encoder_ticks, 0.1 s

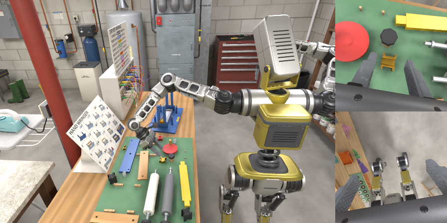R joints 123 27 -94 96 -60 98 -110, 395 -80 361, 0 0 -100, 0 -100 0, 110. L joints 109 58 112 85 46 82 142, 24 534 86, -4 -62 -79, -100 6 0, 47. Torso joints 422. Base. Camera -823 382 833, 86 10 -50, 10 -99 -4
3444,2359,976,3144,1366,3157,795,110,3293,2706,3317,3018,2567,2981,3663,47,422,0,0,2048

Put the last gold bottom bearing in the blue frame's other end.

3444,2359,975,3144,1366,3158,795,110,3269,2733,3374,2998,2562,2947,3682,47,422,0,0,2048
